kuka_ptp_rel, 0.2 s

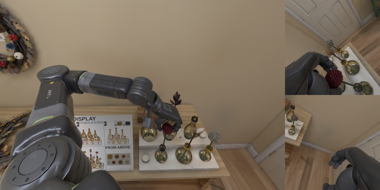R joints 132 89 -94 111 105 -87 1, 346 -398 1266, 0 0 -100, 90 43 0, 43, tips 15 18 124, 24 76 126, 7 76 125, -10 40 66, -21 39 60. L joints 95 74 -93 138 74 -56 22, 349 195 1089, 8 5 -100, -70 71 -2, 40, tips 15 -20 125, 24 -75 126, 6 -74 126, -10 -41 65, -22 -40 59. Torso joints 389. Base. Head 43 37. Camera 54 59 1495, 58 55 -60, 68 -73 0

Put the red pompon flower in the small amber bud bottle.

R: PTP_REL {A1 -0.04, A2 0.07, A3 -0.04, A4 0.06, A5 -0.03, A6 0.07, A7 -0.02}
R: GRIP(43.4)
L: PTP_REL {A1 -2.67, A2 -0.26, A3 -4.34, A4 -0.11, A5 -6.88, A6 3.75, A7 2.11}
L: GRIP(37.6)
